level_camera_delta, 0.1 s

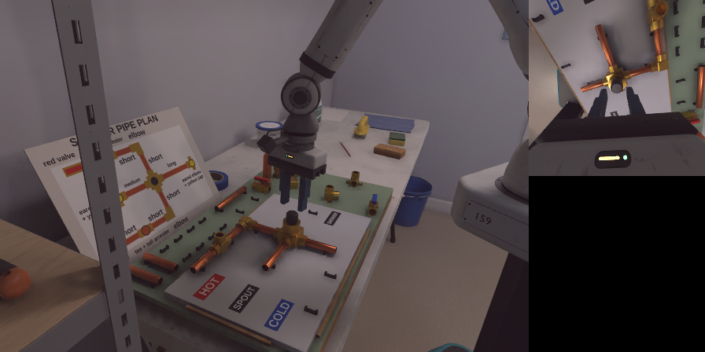R 71 357 680, 0 100 0, -76 0 65, 34. Base. Camera 509, 1 40 91, 100 -3 0

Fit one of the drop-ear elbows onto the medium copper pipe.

R529507557500524500501 B500500500
